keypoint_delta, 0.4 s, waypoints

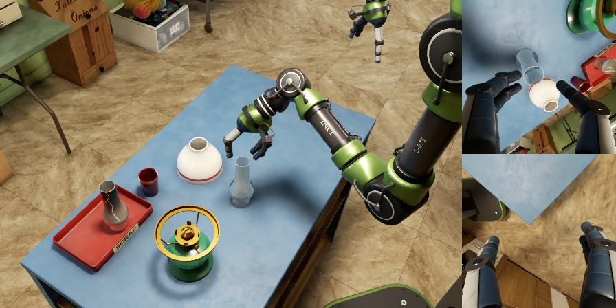R 442 775 1204, 0 100 0, -29 0 96, 126, tips 0 -75 146, 12 74 147, -12 74 147. L 45 856 804, -23 97 -7, -93 -24 -28, 55, tips 0 37 145, 12 -36 146, -12 -36 147. Base. Camera 1062, 1 73 68, 100 -1 0

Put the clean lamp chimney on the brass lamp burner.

R500500500 L502546500503502502495500499t500497500i500503500m500503500 B500500500
